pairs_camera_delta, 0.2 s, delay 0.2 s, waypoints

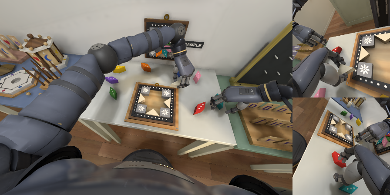R 324 50 445, 0 56 83, -89 -37 25, 41, tips 15 19 124, 24 75 125, 6 74 126, -10 40 66, -21 39 59. L 163 -74 530, 1 56 83, -49 -72 49, 22, tips 15 -27 124, 24 -65 125, 6 -65 125, -10 -43 56, -22 -42 51. Base. Camera 493, 0 -56 -83

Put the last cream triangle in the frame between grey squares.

R: position x=+0 y=+0 z=+0 rotation rx=+0.1 ry=+0.1 rz=-0.2 grip=+1 thumb thumb_x=+0 thumb_y=+0 thumb_z=+0 index index_x=+0 index_y=+0 index_z=+0 middle middle_x=-1 middle_y=+1 middle_z=+0 ring ring_x=+0 ring_y=+0 ring_z=-1 little little_x=+0 little_y=+0 little_z=+0 | L: position x=-47 y=-1 z=+3 rotation rx=-0.5 ry=+9.4 rz=+14.9 grip=-15 thumb thumb_x=+1 thumb_y=-12 thumb_z=-3 index index_x=-1 index_y=+7 index_z=-2 middle middle_x=+0 middle_y=+6 middle_z=-2 ring ring_x=+0 ring_y=+0 ring_z=+0 little little_x=+1 little_y=+1 little_z=+1 | base forward=+0 left=+0 turn_left=+0.0
